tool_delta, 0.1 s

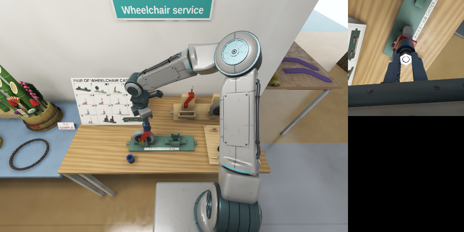R -139 584 440, 0 100 0, 51 0 -86, 18. Base. Head 0 51. Camera 799, 0 78 63, 100 0 0

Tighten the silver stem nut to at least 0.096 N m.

R501501500500501560482 B500500500
